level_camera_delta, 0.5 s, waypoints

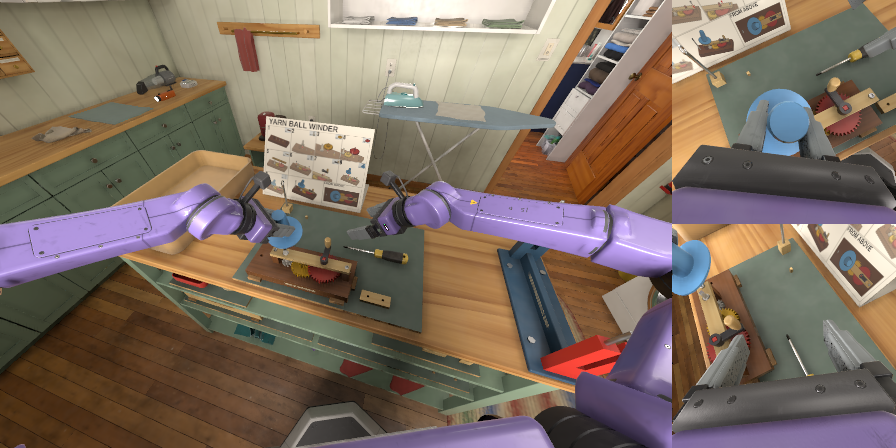R 74 435 428, -61 67 43, 57 0 82, 94. L -133 404 392, 42 72 56, 63 21 -74, 39. Base. Head -6 46. Camera 594, 0 72 70, 100 0 0

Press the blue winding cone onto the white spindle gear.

R500500500 L497518488499504500490 B500500500
